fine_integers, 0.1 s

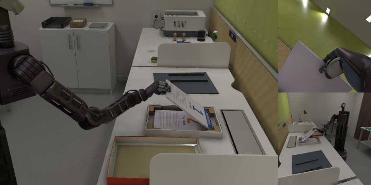R 679 -331 197, 77 -57 -29, 29 -10 95, 2, tips 12 30 103, 18 46 104, 1 44 104, -12 42 102, -23 45 91. Base. Camera -319 -1248 812, 60 68 -42, 75 -66 -1
67867,-33058,19687,16668,9292,5767,197,1247,3020,10272,1761,4581,10438,124,4373,10366,-1152,4157,10152,-2307,4498,9115,0,0,0

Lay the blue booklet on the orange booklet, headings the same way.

65905,-30832,15181,18112,8529,5210,0,1164,6087,8639,1611,2402,9077,408,3664,9963,-879,3277,9649,-2283,4533,9102,-1,-3,-2
